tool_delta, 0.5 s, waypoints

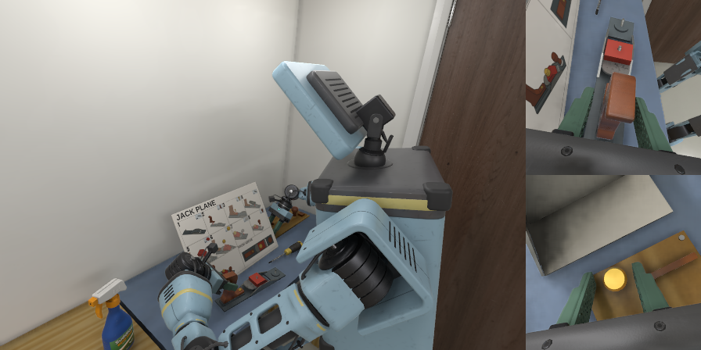R 76 731 1183, -47 82 -33, -58 0 81, 45. L -74 681 764, 59 64 50, 65 0 -76, 46. Base. Camera 760, 2 36 93, 100 -6 0

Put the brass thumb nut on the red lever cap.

R499500502500500500500 L496500511500500500500 B500500500
